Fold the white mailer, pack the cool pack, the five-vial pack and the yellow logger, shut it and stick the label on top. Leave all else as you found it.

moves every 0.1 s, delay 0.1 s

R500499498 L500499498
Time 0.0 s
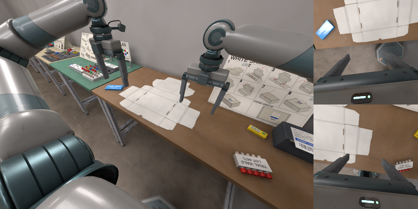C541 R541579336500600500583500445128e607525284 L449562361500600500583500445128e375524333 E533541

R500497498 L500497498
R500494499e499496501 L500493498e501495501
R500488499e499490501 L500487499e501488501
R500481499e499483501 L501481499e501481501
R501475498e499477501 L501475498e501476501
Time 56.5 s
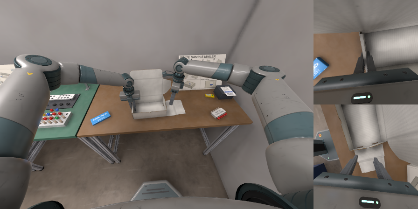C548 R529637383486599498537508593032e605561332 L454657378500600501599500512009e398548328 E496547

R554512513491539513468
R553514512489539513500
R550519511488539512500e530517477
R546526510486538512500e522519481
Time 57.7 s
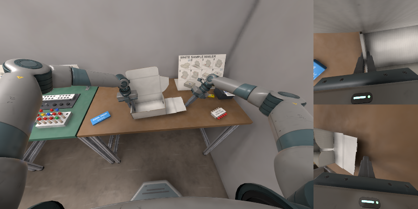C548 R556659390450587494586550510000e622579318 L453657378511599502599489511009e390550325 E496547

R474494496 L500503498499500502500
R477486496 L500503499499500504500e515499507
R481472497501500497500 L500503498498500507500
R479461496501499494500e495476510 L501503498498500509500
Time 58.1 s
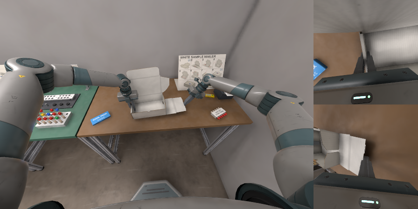C548 R549655389451587495587549510000e621577319 L453657378506600502599494511009e394548326 E496547

R472454496501499491500e489468516
R466453496501499489500
R460456494501500488500
R455460494501500488500
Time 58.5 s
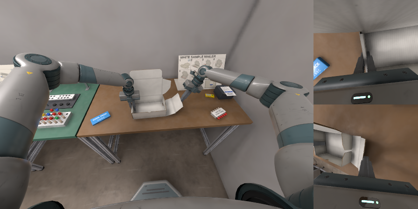C548 R540641388461592496591539511000e618567324 L453657378500600501599500512009e398547328 E496547

R450467493501500488500
R448472493502500489500
R450479493501499492500e460481523
R456485493501499495515
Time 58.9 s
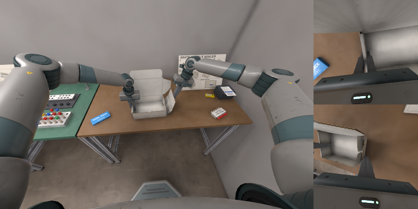C548 R524631386473596497596527511000e606559332 L453657378500600501599500512009e398547328 E496547

R466494494
R474501496500500500538
R481509497
R484516497500500501517
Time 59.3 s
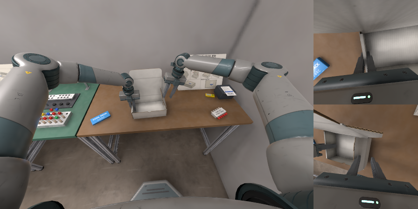C548 R514630385475597497596526512039e599557335 L453657378500600501599499512009e398547328 E496547

R487524498
R488529497500500500503
R487530497
R486529497500500499500
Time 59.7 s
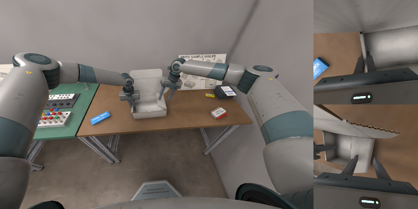C548 R510638384474596497596526511060e596562336 L453657378500600501599500512009e398547328 E496547

R490528498501500496500
R495526498501500492497
R500524499501500487500e471500509
R503522499502500484493
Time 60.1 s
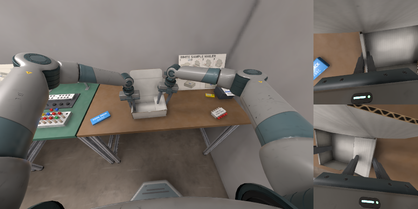C548 R508647384481598498597519511056e590566338 L453657378500600500599500512009e398547328 E496547

R505519500502500481500
R507520500503500480493 L501503498500500500500
R509517501503500480500
R511515501503500483496
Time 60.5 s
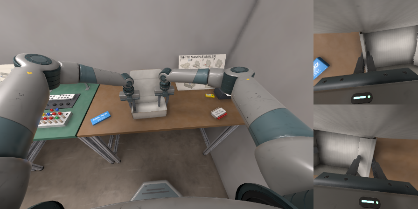C548 R509654384502600500599498512043e579565341 L454657378500600500599500512009e398547328 E496547

R512509501502500488500
R511506500
R509502500
R508500500500500499468
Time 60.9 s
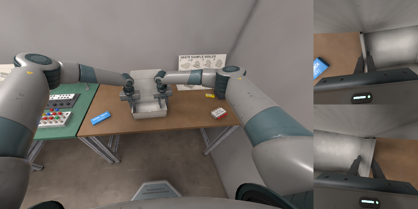C548 R512656385511599502599488512040e575564342 L454657378500600501599500512009e399547328 E496547

R508500500
hold
hold
hold
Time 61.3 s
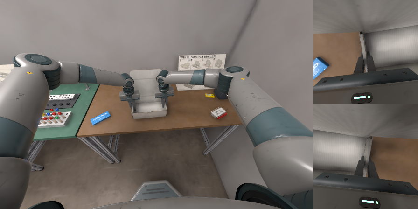C548 R513656385508600501599491512013e577565341 L453657378500600501599500512009e398547328 E496547

hold
R501502499
R501506499
R501510499
R501513499
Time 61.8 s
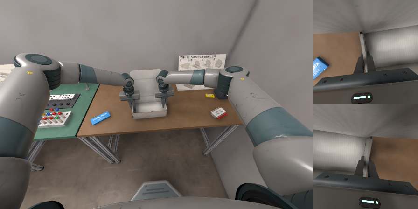C548 R513656385509600502599491512013e577565342 L454657378500600501599500512009e398547329 E496547

R501516499
R501516499
hold
hold
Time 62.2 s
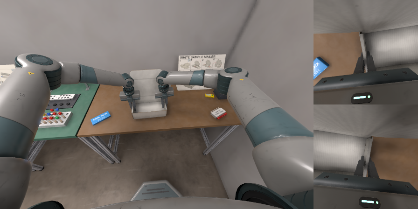C547 R513657386508600502599491512013e577566342 L453658379500600501599500512009e398548329 E496547

hold
R501506499499500500500
R500500499499500503500
R500499499499500503500
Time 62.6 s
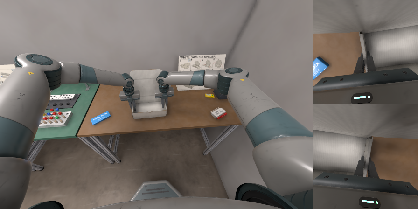C548 R513657386506600502599494512011e579566341 L454657378500600501599500512009e399547329 E496547

R501498499
hold
hold
R501499498500500497497
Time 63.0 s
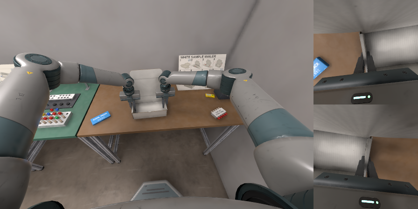C548 R513657385503600501599497512010e581566340 L454657378500600501599500512009e398547328 E496547

hold
hold
hold
R500500499500500499525 L499501499500500500525
R499499499500500500500e496497501 L499499499
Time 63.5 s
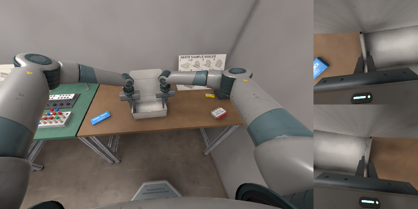C548 R513657385504600501599496512030e581566340 L454657378500600500599500512016e398547328 E496547

R498496499 L499496499
R499490498 L500490499
R500476498 L501478498
R502459499 L501463498
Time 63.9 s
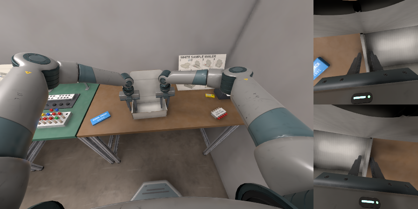C548 R513654384503600501599497512035e581564340 L453656377500600500599500512034e397546327 E496547

R504438500 L501443499e494468494
R511427498 L497431498500501500500e491461491
R535439494 L480438492500508500500e478464484
R562462489500499500500 L459454485500516500540
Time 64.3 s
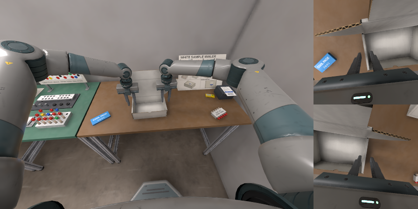C548 R517634384503600502599497512035e587552339 L452636377500600501600499510034e393534324 E496547

R583485486500496501500e572491472 L438475480500526500540
R591495485501492501540e578495464 L427488477500533499540
R593499485501489502540 L422497475501538500518
R593499485502488502540 L420499474501540500500e441507454
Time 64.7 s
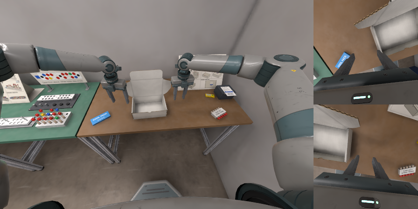C548 R544630380502600503598498519075e612549328 L430630370501600502597499476092e373531312 E496547

R593499485502487502540 L420501474501541500500e446509453
R593499484502487502536 L422504475501540500500e451511453
R593499484502487501500 L431517477501538500500e460519460
R593499485503488501500 L443530481501534500500e471522470
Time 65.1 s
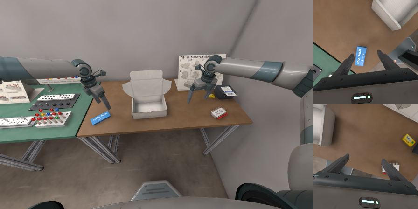C548 R575630376498600506594500533128e635550311 L405631363503600503577499436092e356535296 E496547

R593500485503488501500 L463541487500523501500
R592503486503488501500 L480542493500512501500
R583515487502490501500 L493530497
R571528489502492501500 L498516499
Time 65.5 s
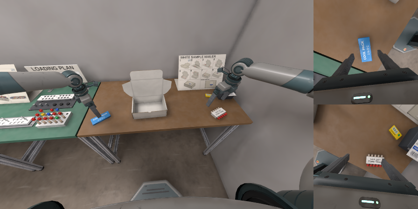C548 R605631372495600509589500546128e649552292 L395644360503600502562499422092e352542292 E496547

R547540491501495500500e511511480
R526543494 L500501499
R509532497
R502518498
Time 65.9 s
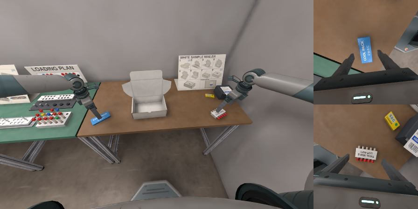C548 R617645369494599509587500550128e652556287 L395646360503600502562500422092e352543293 E496547

hold
hold
hold
hold
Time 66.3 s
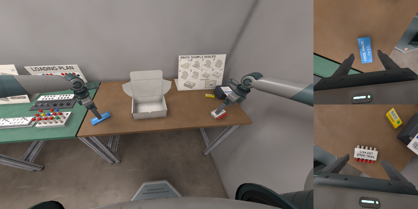C548 R617646369495599509587500550128e652556286 L395646360503600502562500422092e352543293 E496547

hold
hold
R499497499 L499498498
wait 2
L500499498
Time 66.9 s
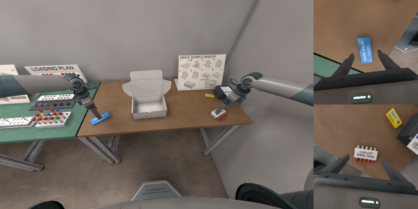C548 R617646369495599509587500550128e652556286 L395646360503600502562500422092e352543292 E496547

hold
hold
L499516499
L499531498
L499539498
